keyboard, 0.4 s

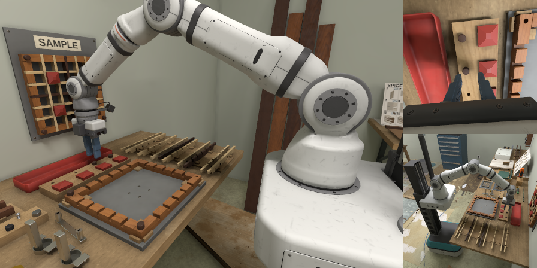R -371 294 670, 1 100 0, 89 -1 -46, 30. Base. Camera 361, 0 31 95, 100 -1 0

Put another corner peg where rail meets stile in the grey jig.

> a3 r1 w4
